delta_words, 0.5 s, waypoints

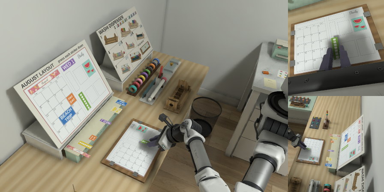R 88 855 694, -60 75 29, 43 0 90, 18. Camera 908, 4 65 76, 100 -7 0

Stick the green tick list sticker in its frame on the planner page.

R right 6 down 8 near 4 tipaway 0 close 3
